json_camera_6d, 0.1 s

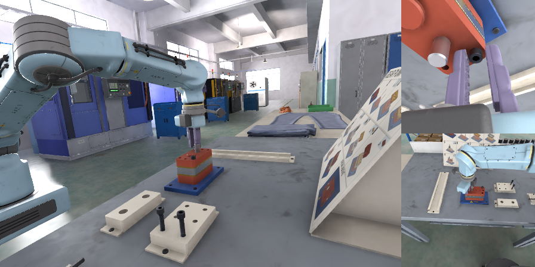R -13 32 629, 8 98 17, -63 -8 77, 17. Camera 237, -8 -98 -18
{"arm": {"position": [-0.013, 0.032, 0.629], "rotation": [-0.770, 0.172, -0.615, -0.633, -0.084, 0.770], "gripper": 0.017}}

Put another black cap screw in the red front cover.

{"arm": {"position": [-0.010, 0.027, 0.628], "rotation": [-0.520, 0.190, -0.833, -0.850, -0.022, 0.526], "gripper": 0.017}}
